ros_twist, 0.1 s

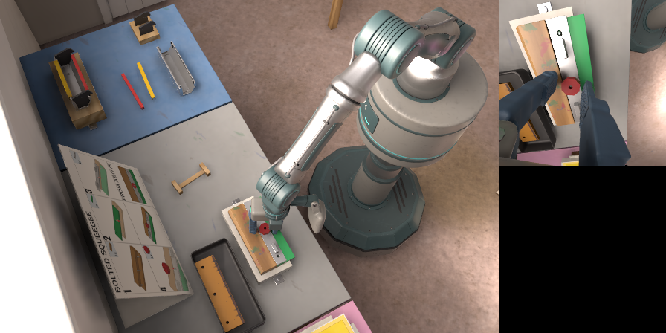R 536 388 918, 0 1 -100, -99 12 0, 42. Base. Camera 665 822 2111, -7 -46 -88, -99 12 1

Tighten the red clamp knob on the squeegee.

twist: {linear: {x: 0.015, y: -0.045, z: -0.002}, angular: {x: 0.01, y: 0.00, z: 2.11}}
gripper: {position: 0.042}
cmd_vel: {linear: {x: 0.000, y: 0.000}, angular: {z: 0.00}}
